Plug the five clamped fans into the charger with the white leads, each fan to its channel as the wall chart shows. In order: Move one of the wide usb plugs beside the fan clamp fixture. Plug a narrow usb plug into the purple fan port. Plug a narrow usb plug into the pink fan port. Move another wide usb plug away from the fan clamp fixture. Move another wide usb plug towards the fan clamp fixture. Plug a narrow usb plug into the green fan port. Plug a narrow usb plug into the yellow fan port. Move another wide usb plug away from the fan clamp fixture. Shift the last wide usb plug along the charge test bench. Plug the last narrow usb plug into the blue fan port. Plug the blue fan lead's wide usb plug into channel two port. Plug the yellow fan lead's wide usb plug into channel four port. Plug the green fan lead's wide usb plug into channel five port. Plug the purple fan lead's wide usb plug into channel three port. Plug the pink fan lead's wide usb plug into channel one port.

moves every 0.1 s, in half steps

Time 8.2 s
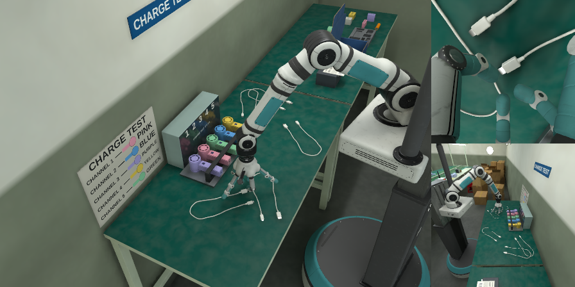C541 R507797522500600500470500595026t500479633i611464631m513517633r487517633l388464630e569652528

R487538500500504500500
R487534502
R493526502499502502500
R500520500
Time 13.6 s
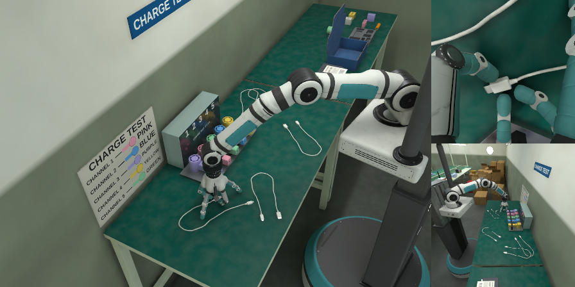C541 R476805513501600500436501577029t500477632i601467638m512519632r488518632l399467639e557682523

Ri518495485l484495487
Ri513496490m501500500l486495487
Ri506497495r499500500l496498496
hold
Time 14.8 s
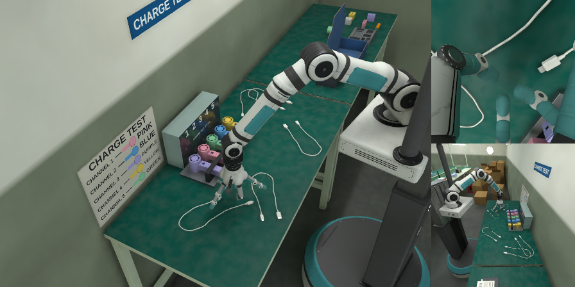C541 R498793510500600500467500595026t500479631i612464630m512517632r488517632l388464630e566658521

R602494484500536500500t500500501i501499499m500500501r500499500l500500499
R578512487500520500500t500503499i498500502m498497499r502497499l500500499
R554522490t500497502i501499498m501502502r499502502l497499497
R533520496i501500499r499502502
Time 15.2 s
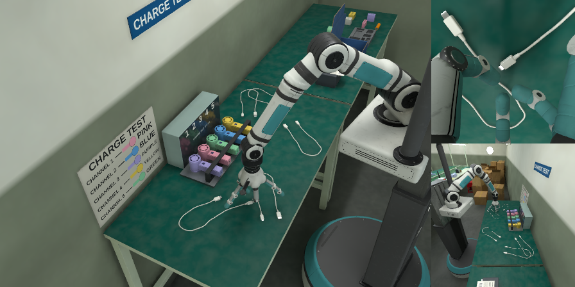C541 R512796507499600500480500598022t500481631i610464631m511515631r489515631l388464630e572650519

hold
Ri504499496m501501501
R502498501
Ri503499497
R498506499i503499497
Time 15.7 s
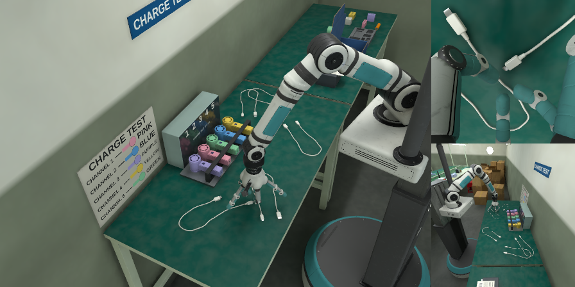C541 R513796507500600500480500598025t500479632i611464631m512517632r488517633l387463629e572650519

R488518498500496500500
R480526498500492500500
R480530498500492500500
R486526498
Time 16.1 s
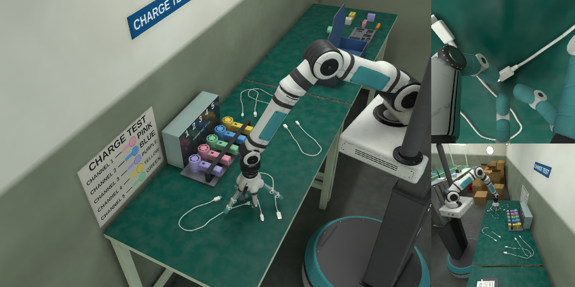C541 R509802507500600500476500597025t500479632i611464630m512517632r488517633l387463629e568656518

R494520498500498500500
R498516499499498502500
R502516501
R502512501
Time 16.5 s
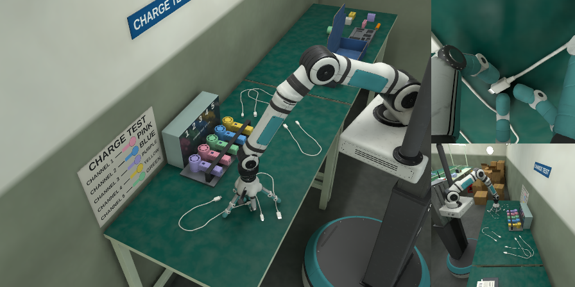C541 R508806506500600500474500597025t500479632i612464630m512517632r488517633l387463629e566660518

R502504501
hold
Rt500501501i501500499m499499501r501499501
Rt500504501m497497501r503497501
hold
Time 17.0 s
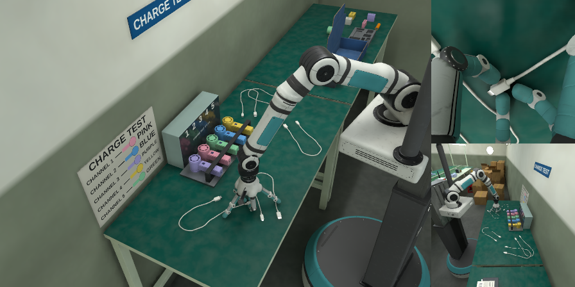C541 R508807506500600500474500597020t500482632i611464631m511515633r489515632l387463629e566660518

Rt500505500i502499498m497496500r503496500
Rt500505500m497496500r503496500
Rm497496500r503496500
Rt500499500m501500500r500500501
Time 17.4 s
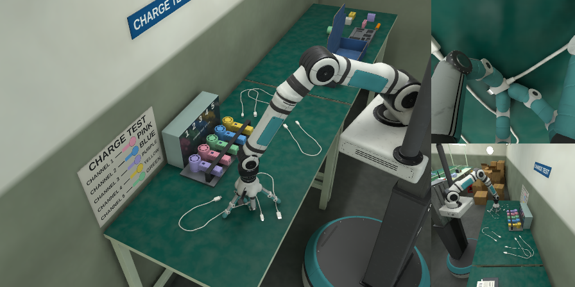C541 R508806506500600500474500597012t500486633i612464630m508512633r492512633l387463629e566660518

Rt500501499i500500499m500499499r501499499l502501501
Rt500503498i497501503m499498498r501498498l506502505
R503498499t500503498i495502505l506502505
R503492499i495502504l506502505
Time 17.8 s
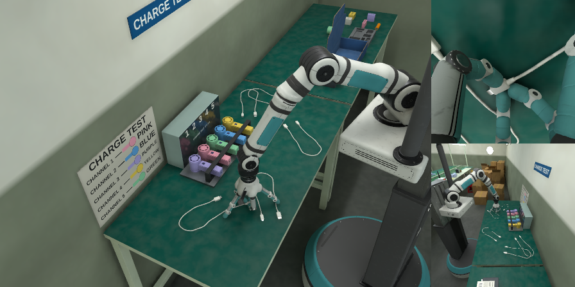C541 R508806506500600500474500597012t500486632i608465634m508512632r492511632l391465632e566660518

R502486501i495502504l506502505
R504480501i495501504l506502505
R504478501i495502504l506502504
R502476501i496501503l506502504
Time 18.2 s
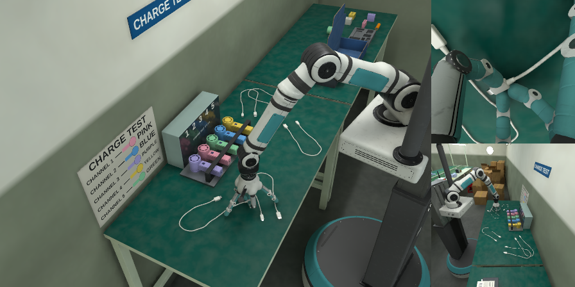C541 R508803506500600500474500597012t500486632i602467639m508512632r492511632l399467638e567658518

R502472501i499500501l506502504
R504472501l506502504
R503480499
R503492499
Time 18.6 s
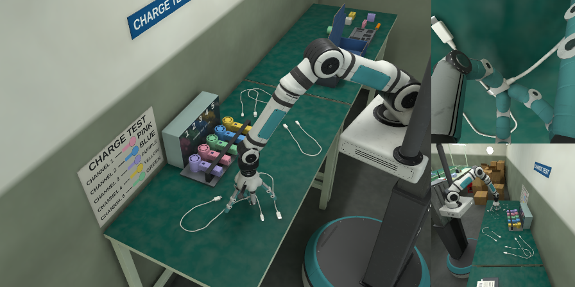C541 R508798506500600500474500597012t500486632i601467639m508512632r492511632l405469642e569654519

hold
hold
R500480506500490500500t500503498m498497498r502497498l501500500
R500462513500474500500t500506496m497495496r503495496
R497464524500450500500l503501501
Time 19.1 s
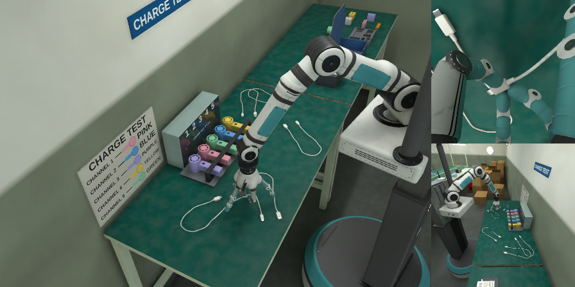C541 R507795507500600500466500594011t500486632i601467639m508511632r492511632l406470643e570652520

R495478534501428498500t500507496i499500500m497495496r503495496l503501502
R490484539500416500500l503501502
R489484541500414500500
R493486542502414501500i502500499l502501501
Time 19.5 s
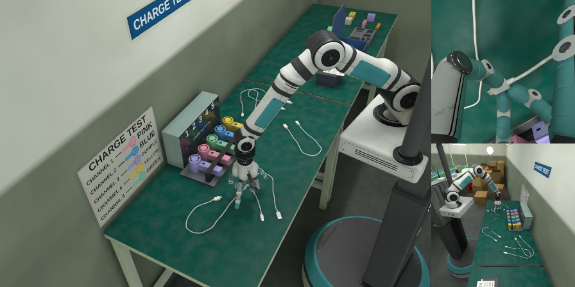C541 R505791515500600500420500560011t500487632i596468642m508511632r493512632l409470645e571650524

R493486542502412501500
R493486542502412501500
R491484541500412500500
R492484539500412500500
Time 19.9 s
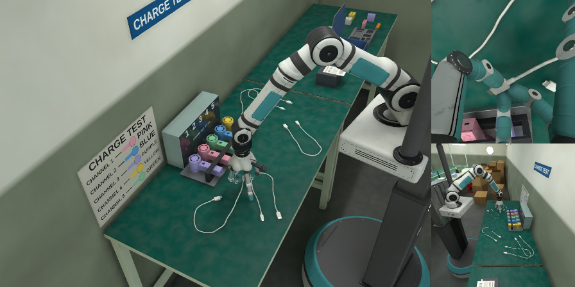C541 R503789524500600500400500500011t500487632i599468641m508511632r493512632l410471645e571649529

R491484541502412501500
R491484541502412501500
R492484539502414501500
R492486537502420501500
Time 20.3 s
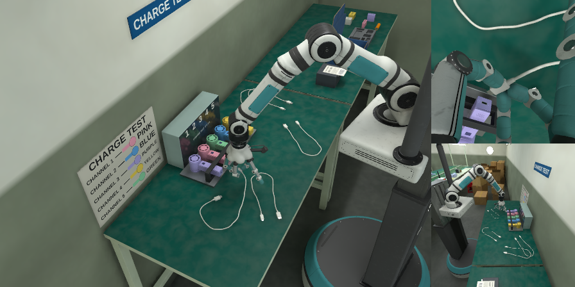C541 R501786533500600500420500439011t500487632i599468640m508511632r493512632l410471645e571648533

R496488532502430501500
R497492522500450500500
R500494515500470500500
R500496506502486501500
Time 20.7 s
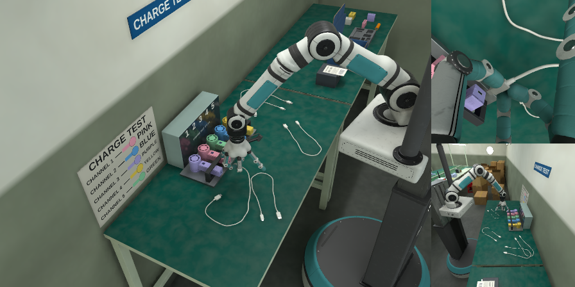C541 R500784538500600500449500414011t500487632i599468640m508511632r493512632l410471645e572648536

hold
R503498499499500502500
hold
hold
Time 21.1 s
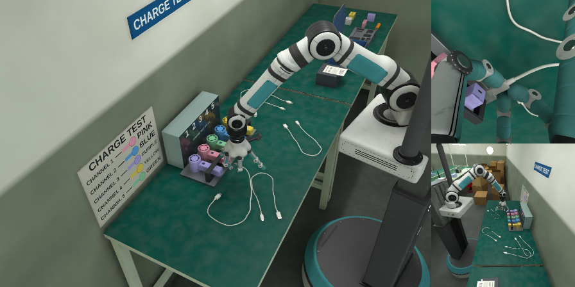C541 R500784538499600501451500413011t500487632i599468640m508511632r493512632l410471645e572648536

hold
hold
hold
Rt500506495r502494496
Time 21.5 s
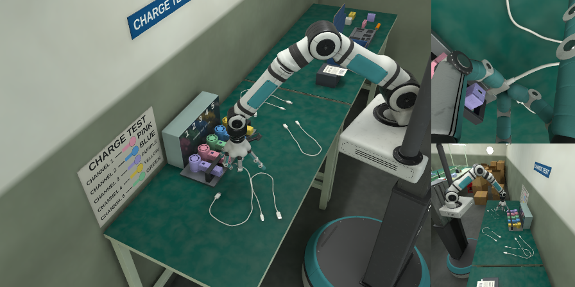C541 R500784538499600501451500413011t500487632i599468640m508511632r493512632l410471645e572648536

hold
hold
hold
hold
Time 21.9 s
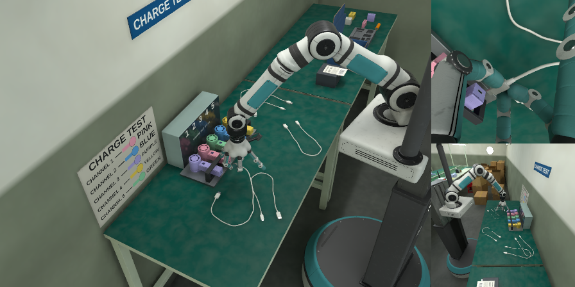C541 R500784538499600501451500413011t500487632i599468640m508511632r493512632l410471645e572648536

hold
hold
R483496501
R463498503
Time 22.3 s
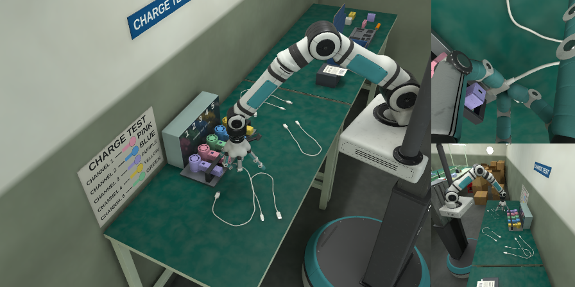C541 R498784538499600501451500413011t500487632i599468640m508511632r493512632l410471645e571649536

R453508504
R455518503501500503500
R470532501
R489540501
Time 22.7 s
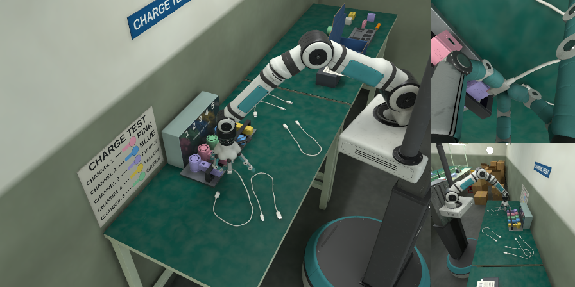C541 R489788539498600501451500413011t500487632i599468640m508511632r493512632l410471645e566657536

R499534502
R500524500
R502520501
R503516499r501493496
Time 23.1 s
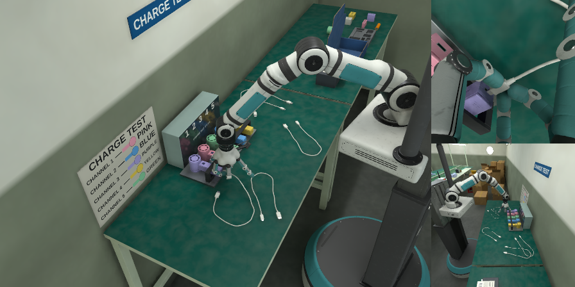C541 R488795539498600501451500413011t500487632i599468640m508511632r493512632l408471644e564661536

R503510499
hold
hold
hold
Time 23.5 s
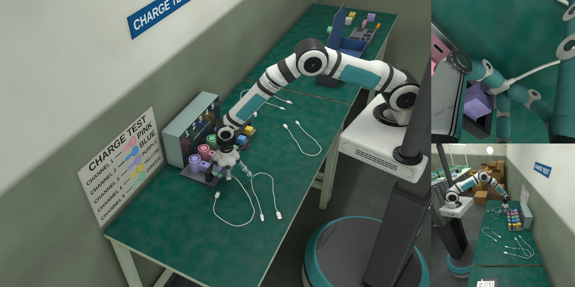C541 R488796539497600502451500413011t500487632i599468640m507512632r492511632l407470643e563662536

R503500499499500497500
R501502498
R499502497497498495500
R499502497
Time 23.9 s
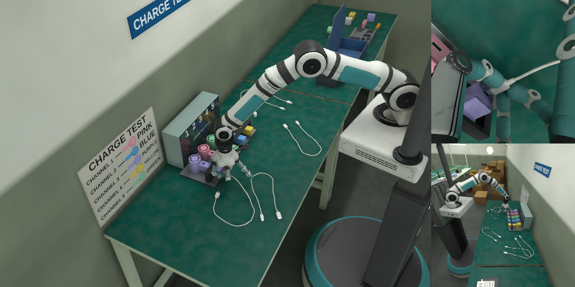C541 R487797539500600501452500412011t500487632i599468640m507512632r492511632l407470643e563664536

R498502499
R499500502498500499500m498494496
R499500502
R497500501
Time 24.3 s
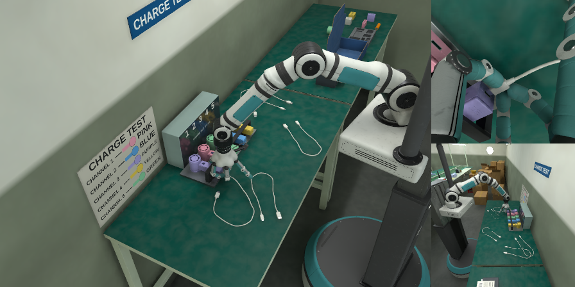C541 R486797539500600500452500412011t500487632i599468640m507511632r492511632l409470644e562665536

hold
R497498501
R497498503
R497496503
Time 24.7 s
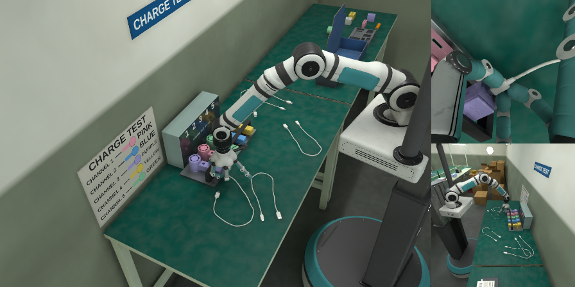C541 R486797539500600500452500412011t500487632i599468640m508511632r493511632l410470645e562666537

hold
hold
R497494501t500508494m497493496r501493496
R495494503t500510493m496492495r502492495
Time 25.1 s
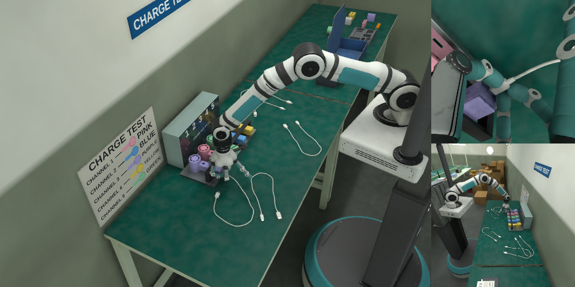C541 R486797539501600500452500412011t500486632i599468640m508511632r493511632l410471645e562666537

R495492503t500510492m496492494r502491494
R495492503
R495492503
hold
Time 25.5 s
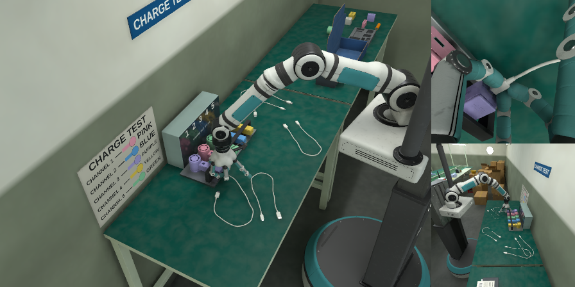C541 R486797539501600500452500412011t500486632i599468640m508511632r493511632l410471645e562666537

hold
R492492504t500512490m494491492r502490493
hold
R491490503
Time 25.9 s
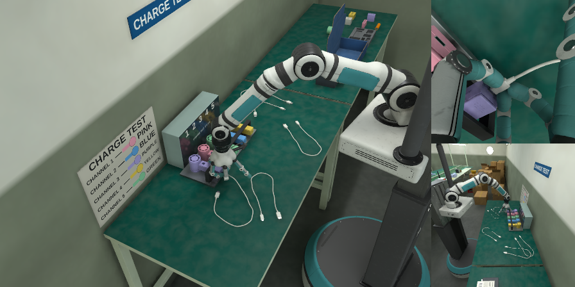C541 R485797539501600500452500412011t500487632i599468640m508511632r493511632l410471645e562667537

R490490505
R490490505
R490490505
R490490505
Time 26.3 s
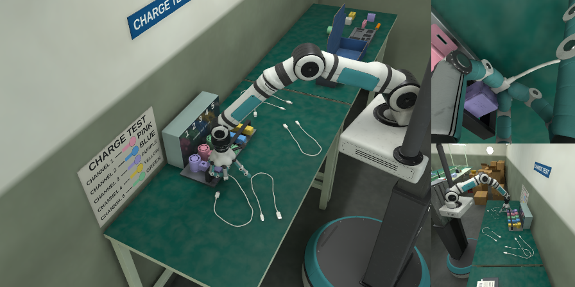C541 R485797540501600500452500412011t500486632i599468640m509510632r494511632l411471645e561667537

hold
hold
hold
R490492505
Rm492492491
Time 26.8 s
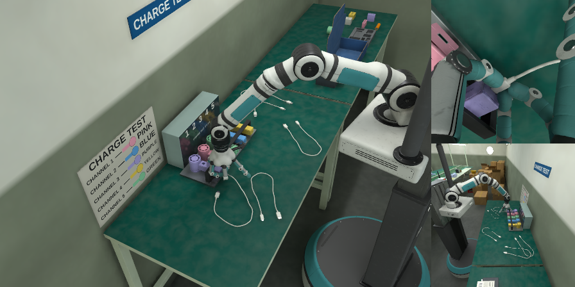C541 R485797540501600500452500412011t500486632i599468640m509510632r494511632l411471645e561667537

R487492507
hold
R487492508m492491491r499489494
R485492508
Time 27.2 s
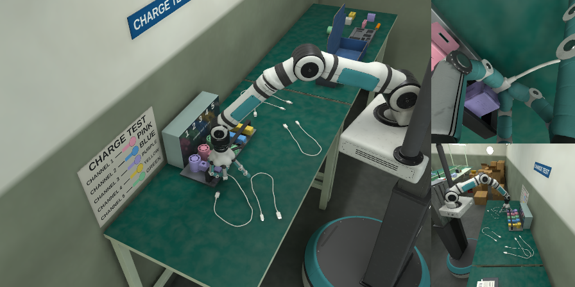C541 R484797540501600500452500412011t500487632i599468640m509511633r495511631l411470645e561668537

Rt500511491r503491493
hold
hold
hold
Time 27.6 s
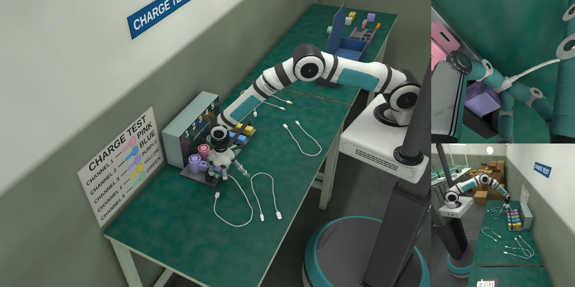C541 R484797540501600500452500413011t500487632i599468640m510511633r497511631l411470645e561668537

R492494504
R497496503
R499498502
R504498501t500509493m493493493r501493495
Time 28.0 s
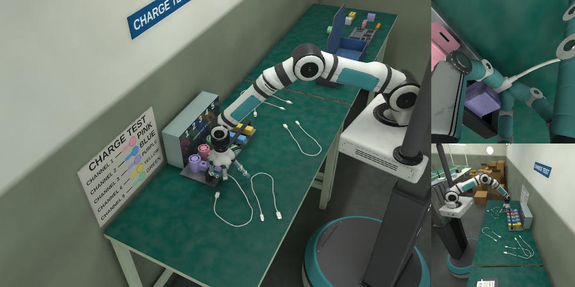C541 R484797540500600500452500412011t500487632i599468640m510511633r497511631l411470645e561667537

R504498501t500503498m498497498r500498499
Rt500499500m501500500r501500500l500499500
Rr500501500l500499500
R502498501t500498500m501501500r499501500l501500500
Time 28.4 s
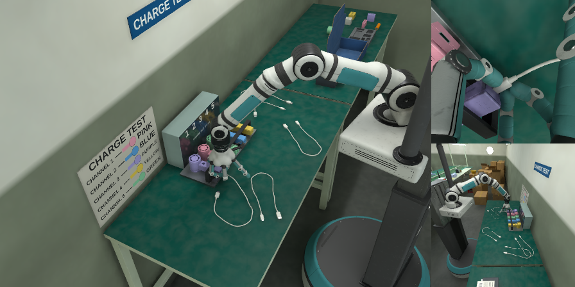C541 R484797540500600500452500412013t500485632i599468640m511512633r497512631l410470645e561667537

Rl500501500
Rt500497500m502502500r497503500
Rt500494500i504499497m503505499r493506500l492498496
Rt500495500i506498496m503506499r491506501l491498495
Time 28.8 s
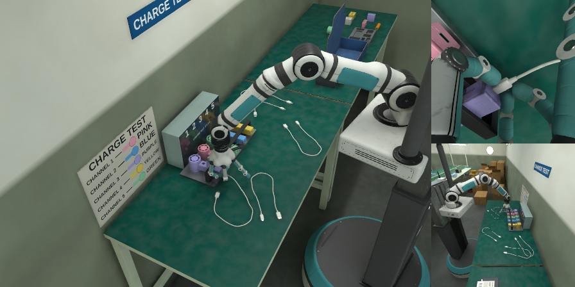C541 R484797540500600500452500412022t500481632i600468640m513515633r494516631l407469643e561667537

Ri510496491m501503500r491505502l483495489
Ri509497493m499501501r492503502l485495489
Ri507498494m499500500r493501501l487496490
Rt500500501i505498495r495499501
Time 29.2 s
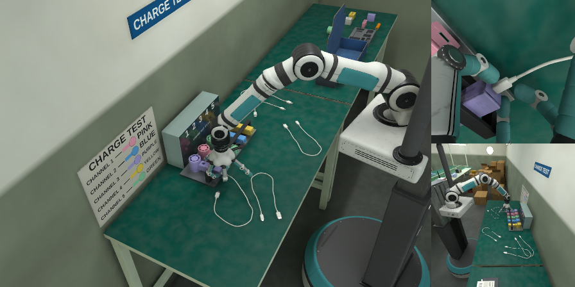C541 R484797540500600500452500412029t500479632i610464632m513517633r484520633l391464632e561667537

Rr500498500l496499497
Rr503497500l497499498
R502494501i502500499r504497499
R504478499r504497499
